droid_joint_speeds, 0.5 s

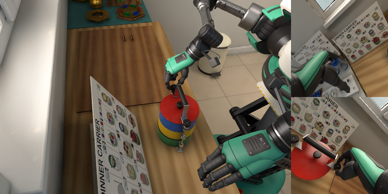R joints 117 40 -92 116 69 -83 78, 507 -58 185, 0 2 -100, 100 -1 0, 9, tips 11 30 125, 19 64 126, 6 44 71, -10 40 63, -22 41 57. L joints 97 70 -48 106 79 -97 30, 505 334 315, 0 0 -100, -100 0 0, 96, tips 15 12 123, 21 -106 124, 4 -106 125, -13 -107 122, -28 -104 102. Torso joints 200. Base. Camera 738 527 802, -14 -66 -74, -98 18 2

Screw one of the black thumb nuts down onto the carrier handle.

[0.00, 0.00, 0.00, 0.00, 0.00, 0.00, 0.00, 0.81, -0.002, -0.032, 0.004, -0.005, 0.030, 0.005, 0.000, 0.000, 0.000, 0.000, 0.000, 0.000, 0.000, 0.000, 0.000, 0.00, 0.00, 0.00, 0.00, 0.00, 0.00, 0.00, 0.00, 0.000, 0.000, 0.000, 0.000, 0.000, 0.000, 0.000, 0.000, 0.000, 0.000, 0.000, 0.000, 0.000, 0.000, 0.000, 0.000, 0.000, 0.000, 0.000]
